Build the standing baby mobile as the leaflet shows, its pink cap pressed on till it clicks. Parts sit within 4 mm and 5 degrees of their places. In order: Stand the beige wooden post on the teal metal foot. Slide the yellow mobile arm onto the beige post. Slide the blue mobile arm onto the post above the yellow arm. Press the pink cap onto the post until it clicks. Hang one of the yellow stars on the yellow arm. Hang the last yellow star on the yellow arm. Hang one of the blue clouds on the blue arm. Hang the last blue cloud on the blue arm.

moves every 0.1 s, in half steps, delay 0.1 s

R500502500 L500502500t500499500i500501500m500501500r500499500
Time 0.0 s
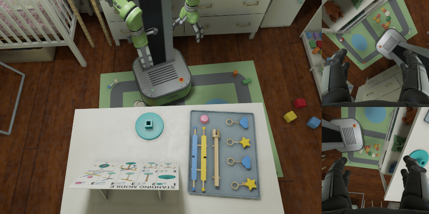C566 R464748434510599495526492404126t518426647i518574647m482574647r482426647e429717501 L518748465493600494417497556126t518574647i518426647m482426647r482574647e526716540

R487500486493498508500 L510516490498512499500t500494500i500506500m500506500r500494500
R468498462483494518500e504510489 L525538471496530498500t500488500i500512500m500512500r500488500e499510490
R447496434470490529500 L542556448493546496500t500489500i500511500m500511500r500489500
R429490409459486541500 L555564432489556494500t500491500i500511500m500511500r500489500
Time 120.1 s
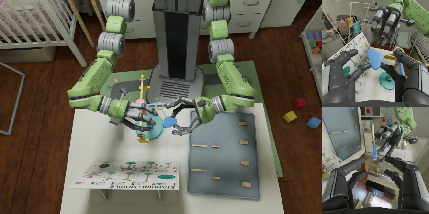C566 R478703327590536476538408504045t518469646i518531646m482531646r482469646e436704414 L499707329407531480477495597082t519550647i518451647m482482646r482519646e551719413

R518508501496500498500t500505500i500495500m500495500r500504500
R535516499495500497500
R544522495496502498500t500504500i500495500m500495500r500504500
R546518491t500504500i500495500m500495500r500504500
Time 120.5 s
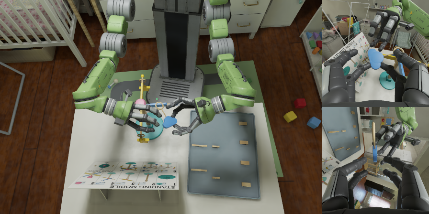C566 R483705326591534476537407506036t518474646i518526646m482526646r482473646e438705415 L499707329407531480477495597082t519550647i518451647m482482646r482519646e551718413

R541518493t500504500i500495500m500495500r500504500
R531512494t500504500i500495500m500495500r500504500
R517506498t500504500i500495500m500495500r500504500
R505502503498500499500t500504500i500495500m500495500r500504500
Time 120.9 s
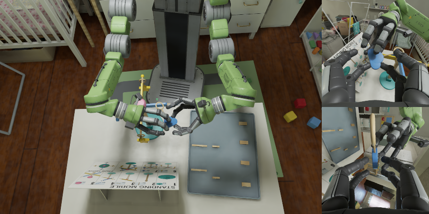C566 R491708324591534475537407506025t518479646i518520646m482520646r482478646e442706415 L499707329407531480477495597082t519550647i518451647m482482646r482519646e551718413

Rt500504500i500495500m500495500r500504500
Rt500504500i500495500m500495500r500504500
Rt500504500i500495500m500495500r500504500
Rt500504500i500495500m500495500r500504500
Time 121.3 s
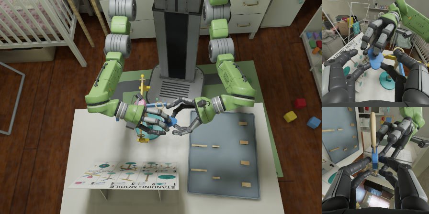C566 R491708324591534475536407507014t518484646i518515647m482515646r482482646e442707415 L499707329407531480477495597082t519550647i518451647m482482646r482519646e551718413

Rt500504500i500496500m500496500r500504500
Rt500502500i500499500r500504500
Rt500499500r500504501
Rr500504501
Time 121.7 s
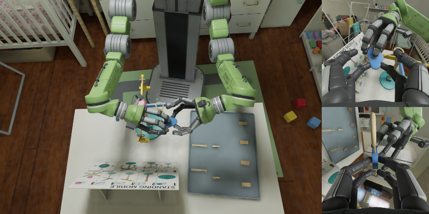C566 R491708324591534475536407507010t518487647i518513647m482510646r482487646e442707415 L499707329407531480477495597082t519550647i518451647m482482646r482519646e551718413

Rt501506497i500491496m500493497r500506497
Rt501516493i500478489m500480490r500518490
Rt500524488i500468481m500470481r500528482
Rt500525487i500466479m500472481r500527482
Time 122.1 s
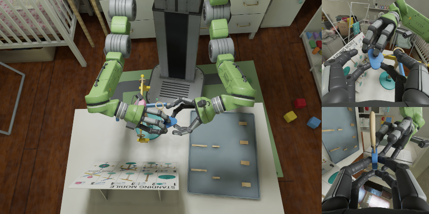C566 R491708324591534475536407507006t519488646i518510646m482504644r482493644e442707415 L499707329407531480477495597082t519550647i518451647m482482646r482519646e551718413

Rr500527483
Rt500523488m500474483r500526484
Ri500467480r500525485
R497498505t500522488m500475484
hold
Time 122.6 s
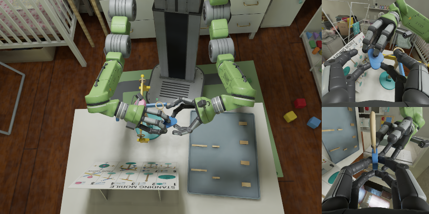C566 R491708324591534475536407507006t518489646i518510646m482503643r482494643e442707415 L499707329407531480477495597082t519550647i518451647m482482646r482519646e551718413

Ri500468481r500524485
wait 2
Lt500493500i500505500m500498501r500501500
Lt500487500i500511500
Lt500487500i500512500
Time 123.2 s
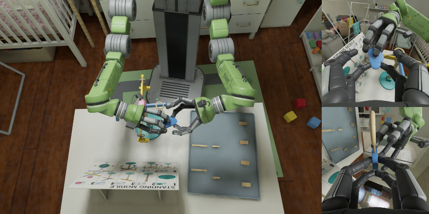C566 R491708324591534475536407507006t518489646i518510646m482503643r482493643e442707415 L499707329407531480478495597080t519548647i518452647m482482646r482520646e551718413

Lt500488500i500512500
Lt500495500i500511500
L503500504t500495500i500505500
L519494506t500499500i500501500
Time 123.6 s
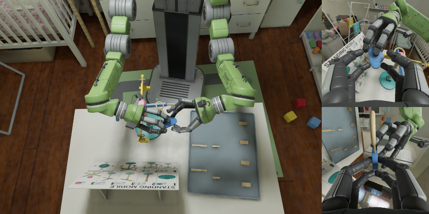C566 R491708324591534475536407507006t518489646i518510646m482503643r482493643e442707415 L499707329407531480477495597050t519533647i518467647m482481646r482521647e551718413

R497500505 L541486509t500497500i500503500m500490500r500509500
R483494511 L557480513r500509500
R470490518503502499500 L561478518r500507500
R473490528518518492500 L550484516i500501500r500502500
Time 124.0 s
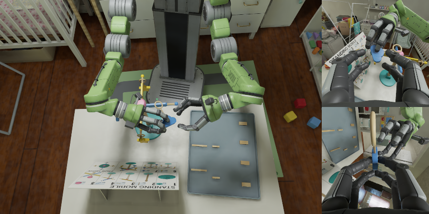C566 R489707325591534475536407507006t518489646i518510646m482503643r482493643e441707415 L507705330407531480477495597044t519530647i518470647m482474647r482527647e554717413

R486494542534536484500 L533488514500500500500
R498496570542548482500 L518494510
R507494595542550482500 L505498507
R514494611537546482500
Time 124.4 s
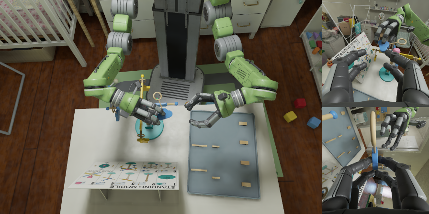C566 R486706333586533461526406479006t518489646i518510646m482503643r482493643e442717428 L515702332407531480477495597042t519529647i518471647m482471647r482529647e558716414

R520496618535542483500
R524500618535542483500
R525506616532544483500
R528514616532546483500i501468482m500476485r500524486
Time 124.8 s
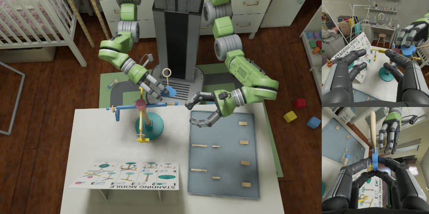C566 R490704357573535442502414450006t518489646i518510646m482503643r482493643e448729455 L516702333407531480477495597042t519529647i518471647m482471647r482529647e558716414

R530522615535548483500i501468482
R535532611536552481500i501468482e491508616
R535544602534556480500t500521489i501468481e468502599
R535556581533558477500i501469481e456498563
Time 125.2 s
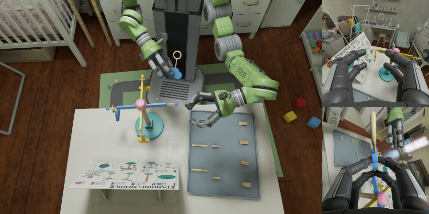C566 R496709381554543428469430435006t518489646i518510646m482503643r482494643e449732484 L516702333407531480477495597042t519529647i518471647m482471647r482529647e558716414

R537564557531560476500i501469482e464496516
R540572518530560475500i501469482r500523486e496502475
R542576482527560472500i502469482e531504451
R541576450524556472500i502469482e556506440
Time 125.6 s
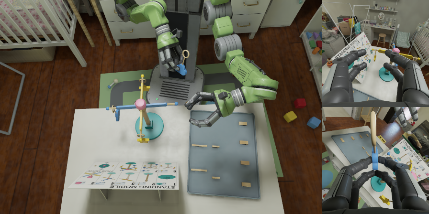C566 R504722393529554421432453444006t518489646i518510646m482503643r482493643e443732489 L515702333407531480477495597042t519529647i518471647m482471647r482529647e558716414

R537572429522550473500i502469482m500477486r500523487e568502435
R532568417521548470500i502469482e570498431
R524564415520548468500i502469482e566492429
R511554426520548468500i502469482e554488434
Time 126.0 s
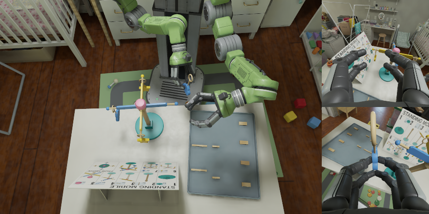C566 R511738378510563423407478470006t518489646i518510646m482503643r482493644e456733476 L516702333407531480477495597042t519529647i518471647m482471647r482529647e558716414

R497544443519544469500i502469482e538488448
R479532459512526479500i502469482e514494471
R469526474i502469482e494502490
R476516489i502469482e491504500
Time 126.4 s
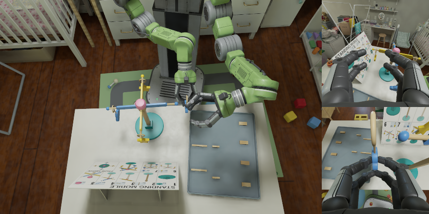C566 R511748365501571430400499498006t518489646i518510646m482503643r482493644e464731465 L516702333407531480477495597042t519529647i518471647m482471647r482529647e558716414

Ri502470482e497502501
Ri502470482
R499500502i502469482
R499500502i502469482
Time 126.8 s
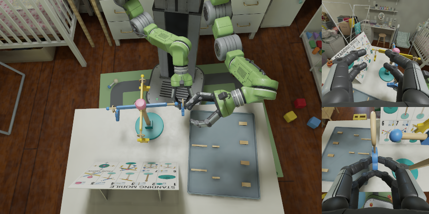C566 R508750363502571430400500497006t518489646i518510646m482503643r482493644e463731465 L515702333407531480477495597042t519529647i518471647m482471647r482529647e558716414

Ri502469482
Ri502469482
R497500501i502469482
Ri502469482
Ri502469482
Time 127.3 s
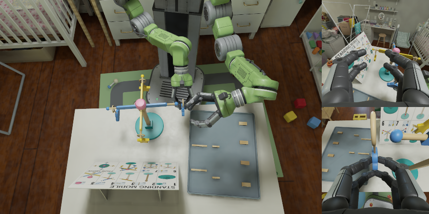C566 R509750363502571430400500497006t518489646i518510646m482503643r482493644e463731465 L516702333407531480477495597042t519529647i518471647m482471647r482529647e558716414

Ri502470482
Ri502470482
R494504503498502499500i502469482
R485510503497502501500i503469482
R477514501i503469482
R472510501i503469482
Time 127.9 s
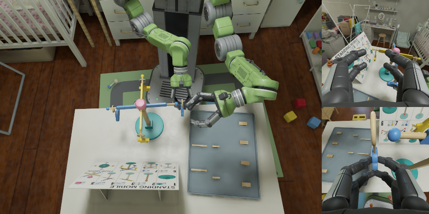C566 R507751363501571429400500498006t518489646i518510646m482503643r482493644e462732466 L516702333407531480477495597042t519529647i518471647m482471647r482529647e558716414

R471506502i503469482
R470504501i503469482
R470504501i503469482
R471504502i503469482
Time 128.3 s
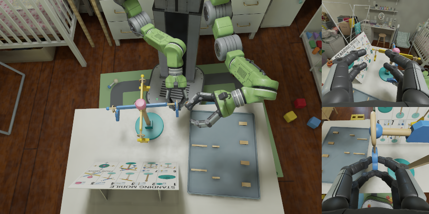C566 R501752363501571429400500498006t518489646i518510646m482503643r482493644e459733468 L515702333407531480477495597042t519529647i518471647m482471647r482529647e558716414

R476506503i503469482
R483510502i503469482
R490514501i503469482
R499514502i503469482
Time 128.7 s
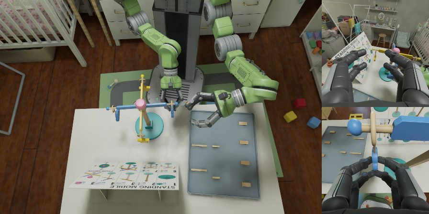C566 R496753363501571429400500498006t518489646i518510646m482503643r482493644e457734470 L516702333407531480477495597042t519529647i518471647m482471647r482529647e558716414

R505514503i503469482
R508514502i503469482
R505510503i503469482
Ri503469482
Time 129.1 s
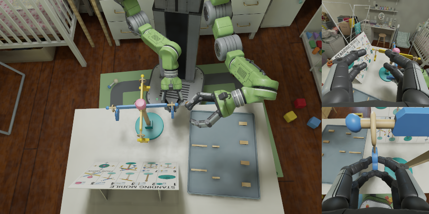C566 R497756362501571429400499498006t518489646i518510646m482503643r482493644e457734470 L516702333407531480477495597042t519529647i518471647m482471647r482529647e558716414

Ri503469482
R499502502i503469482
Ri503469482
Ri503469482
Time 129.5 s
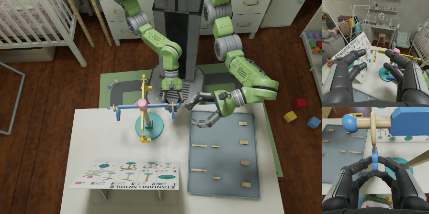C566 R498757362501571429400499498006t518489646i518510646m482503643r482493644e457734470 L516702333407531480477495597042t519529647i518471647m482471647r482529647e558716414

Ri503469482
Ri503469482
Rt500515494i503478489m500483491r500517492
Rt500504499i501493498m500495498r500505498
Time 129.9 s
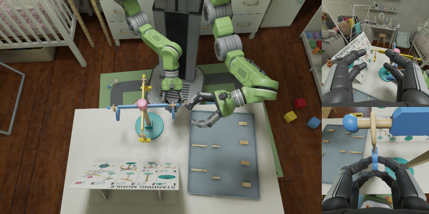C566 R498757362501571429400499498006t518489646i518510646m482503643r482493644e457734470 L516702333407531480477495597042t519529647i518471647m482471647r482529647e558716414

Rt500499500i500501500m500501500r500499500
Ri500501500
Rt500499499i500501499m500501499r500499499
Rt500498499i500502499m500502499r500498499
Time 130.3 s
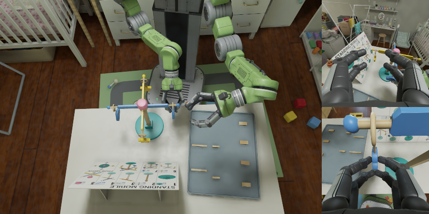C566 R498757362501571429400499498010t518487647i518513647m482505644r482491644e457734470 L516702333407531480477495597042t519529647i518471647m482471647r482529647e558716414

Rt500494500i500507500m500509501r500493501
Rt500488500i500513500m500517502r500486502
Rt500485500i500516500m500521502r500481502
Rt500490500i500512500m500516501
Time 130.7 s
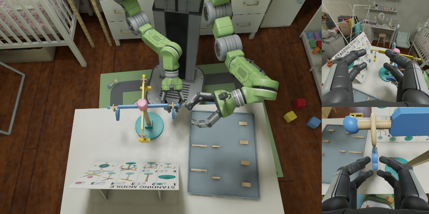C566 R498757362501571429400499498023t518480646i518519646m482514645r482485645e457734470 L516702333407531480477495597042t519529647i518471647m482471647r482529647e558716414

Rm500510501r500491501
hold
hold
R498500504t500499500
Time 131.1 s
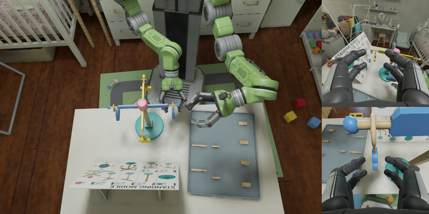C566 R498757362501571429400499498045t518470646i518531646m482530646r482470646e457734470 L516702333407531480477495597042t519529647i518471647m482471647r482529647e558716414

hold
hold
hold
hold
R499498506
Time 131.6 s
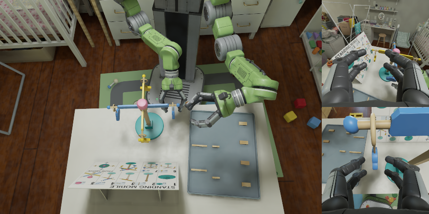C566 R498757363501571429400499498046t518469646i518531646m482530646r482470646e457734470 L516702333407531480477495597042t519529647i518471647m482471647r482529647e558716414

R497482521
R498464540
R499444559
R501426564501502498500
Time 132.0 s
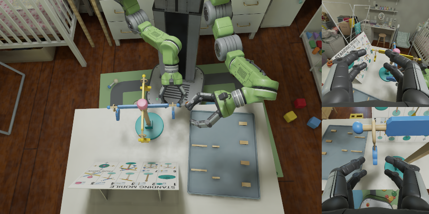C566 R498751368501570429400499498046t518469646i518531646m482530646r482470646e456734472 L516702333407531480477495597042t519529647i518471647m482471647r482529647e558716414

R510406553504502497500
R516394538506502497500
R507394533503502499500
R495402534499500502500e519470483
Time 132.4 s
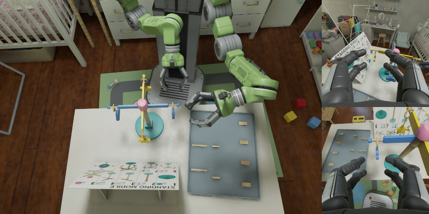C566 R500731379501572430400501499046t518469646i518531646m482530646r482470646e457729473 L515702333407531480477495597042t519529647i518471647m482471647r482529647e558716414

R485424531496498503500e512482491
R485450524496498503500
R488476514
hold
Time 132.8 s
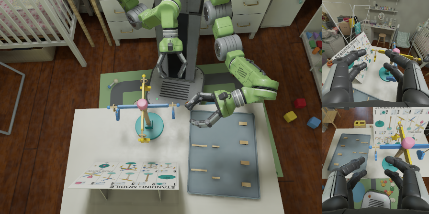C566 R498716384501570429400500498046t518469646i518531646m482530646r482470646e459725472 L516702333407531480477495597042t519529647i518471647m482471647r482529647e558716414

R499500502
hold
hold
hold
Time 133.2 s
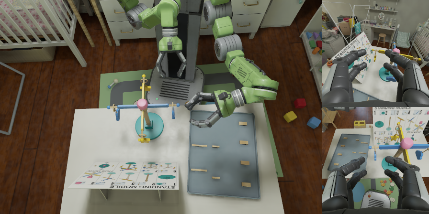C566 R498716384501570429400500498046t518469646i518531646m482530646r482470646e459724471 L516702333407531480477495597042t519529647i518471647m482471647r482529647e558716414

hold
hold
hold
hold
